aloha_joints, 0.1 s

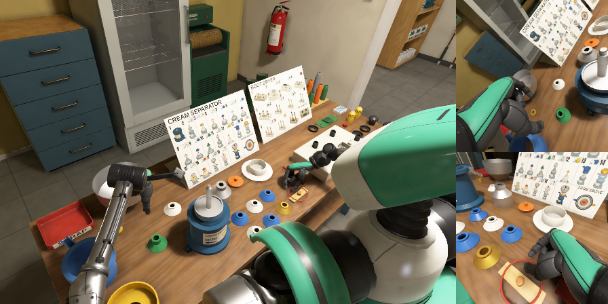R joints 76 49 -94 71 135 -46 -35, 549 -173 746, -37 42 -83, 78 62 -3, 5, tips 15 32 125, 16 61 126, 6 43 74, -10 41 65, -21 39 60. L joints 79 102 -64 122 88 -56 15, 459 394 981, 0 0 -100, -99 14 0, 36, tips 15 -11 125, 15 -82 125, 6 -43 74, -10 -40 66, -22 -39 60. Torso joints 217. Camera -80 401 1586, 70 -31 -64, -36 -93 6
[1.380, 1.783, -1.121, 2.124, 1.529, -0.982, 0.264, 0.38, 0.015, -0.011, 0.125, 0.015, -0.082, 0.125, 0.006, -0.043, 0.074, -0.010, -0.040, 0.066, -0.022, -0.039, 0.060, 1.332, 0.856, -1.637, 1.234, 2.364, -0.798, -0.603, 0.05, 0.015, 0.032, 0.125, 0.016, 0.061, 0.126, 0.006, 0.043, 0.074, -0.010, 0.041, 0.065, -0.021, 0.039, 0.060, 0.217]

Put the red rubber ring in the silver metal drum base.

[1.380, 1.783, -1.121, 2.124, 1.529, -0.982, 0.264, 0.38, 0.015, -0.011, 0.124, 0.015, -0.082, 0.125, 0.006, -0.043, 0.074, -0.010, -0.040, 0.066, -0.021, -0.039, 0.060, 1.257, 0.855, -1.566, 1.181, 2.463, -0.824, -0.660, 0.05, 0.015, 0.033, 0.125, 0.016, 0.061, 0.126, 0.006, 0.043, 0.074, -0.010, 0.041, 0.065, -0.021, 0.039, 0.060, 0.217]
